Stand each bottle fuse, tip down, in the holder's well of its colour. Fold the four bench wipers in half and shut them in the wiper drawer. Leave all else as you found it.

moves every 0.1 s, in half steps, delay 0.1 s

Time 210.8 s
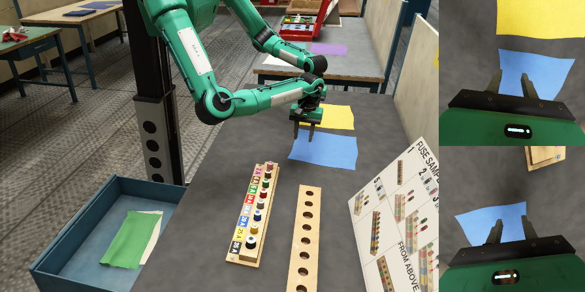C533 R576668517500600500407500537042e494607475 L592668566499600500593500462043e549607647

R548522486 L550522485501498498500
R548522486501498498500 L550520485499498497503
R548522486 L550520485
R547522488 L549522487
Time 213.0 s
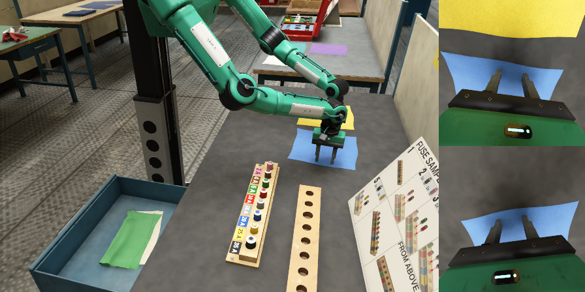C533 R594689512500600500406500535045e509603489 L612689560500600500594500465046e553603626

R498504499500500500492 L497504501500500500493
hold
hold
R498504499 L500504500
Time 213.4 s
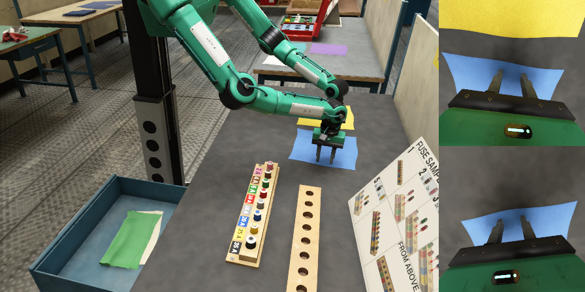C533 R594689512500600500406500535038e509603490 L612689561500600500594500465040e553603625

R498504499500500500493 L500506500500500500490
L500504500500500500490
hold
hold
R498504499500500500492 L499504502498500499495
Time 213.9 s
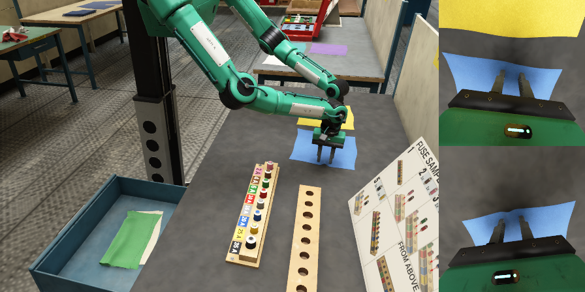C533 R594689512500600500406500535032e509603490 L612689560500600501594500465030e553602625

hold
hold
R496504500
R496504500500500500493 L497504501500500500491
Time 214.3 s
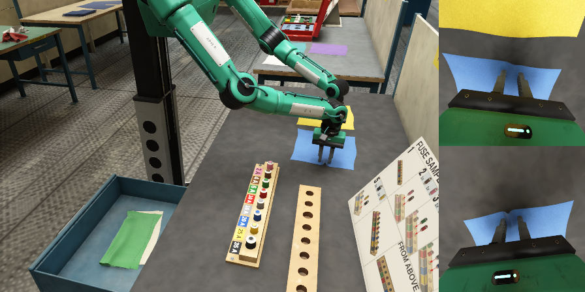C533 R595689512500600500406500535025e509603490 L612689560500600500594500465026e553603625

hold
hold
hold
R496504498500500500492 L498504504500500500494
hold
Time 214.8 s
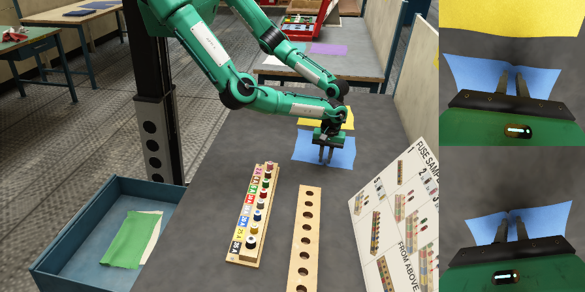C533 R594689512500600500406500535012e509603490 L612689560500600500594500465013e553603625

R496504498500500500496 L498506504500500500495
hold
L498504504
hold
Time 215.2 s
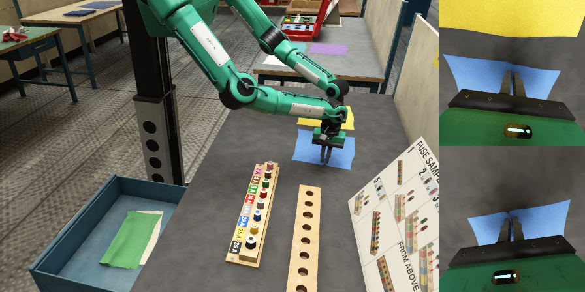C533 R594689513500600500406500535007e509603490 L612689560500600500594500465006e553603625

R496506498 L498504504500500500495
L498506504
R496504498
hold
L496504503
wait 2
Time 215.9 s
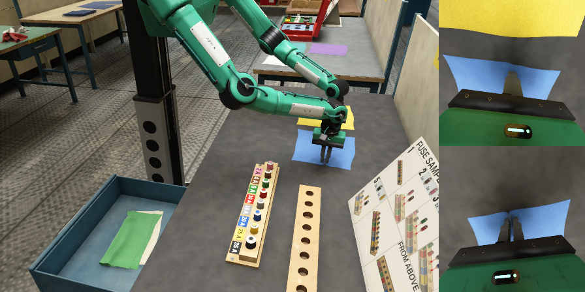C533 R594689513500600500406500535007e509603490 L612689560500600500594500465000e553603625

L496506503
hold
hold
R496506498
L498504504
R496504498
hold
L496506503
hold
hold
R496506498
L496504503
R496504498
hold
L496506503
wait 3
R496506498
L498504504
R496504498
hold
L496506503
hold
hold
R496506498
L496504503
hold
R496504498 L498506504
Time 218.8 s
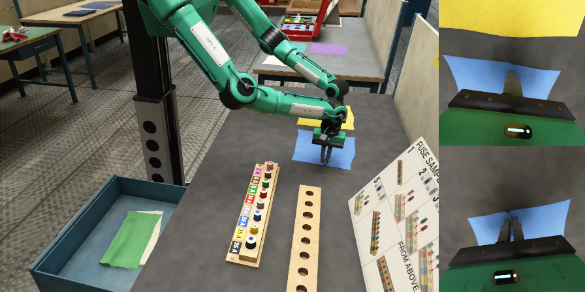C533 R594689513500600500406500535007e509603490 L612689560500600500594500465000e553603625

hold
hold
hold
L496504503
hold
R496506498
L496506503
R496504498
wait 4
R496506498 L498504504
hold
R496504498
hold
hold
hold
L499498502
L499496502
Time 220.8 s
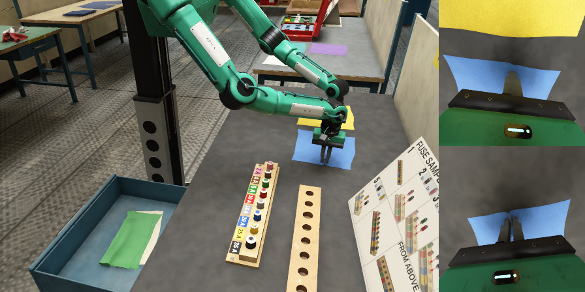C533 R594689513500600500406500535007e509603490 L612689560500600500594500465000e553603625

L498494504
L496488503
L497484501500500500540
L498488499500500500540
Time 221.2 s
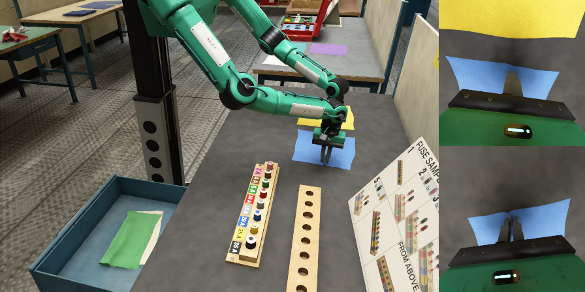C533 R594689513500600500406500535007e509603490 L612687561500600500594500465000e553603627

L498496499500500500540
L498498499500500500540
L497498501500500500540
L499498502500500500527
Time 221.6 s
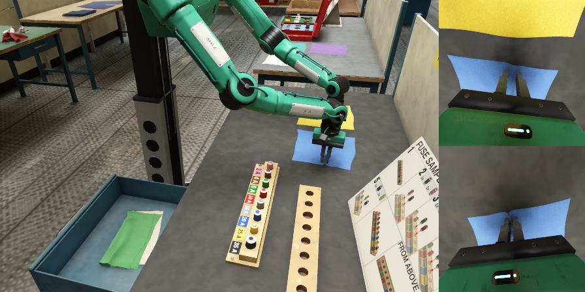C533 R594689512500600500406500535007e509603490 L612687560500600500594500465039e553603627

hold
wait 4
L498500499
L498502499
L497504501
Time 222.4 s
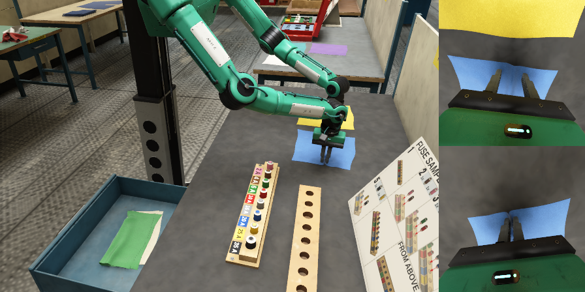C533 R594689513500600500406500535007e509603490 L612687560500600500594500465046e553603627

L497506501
hold
hold
hold
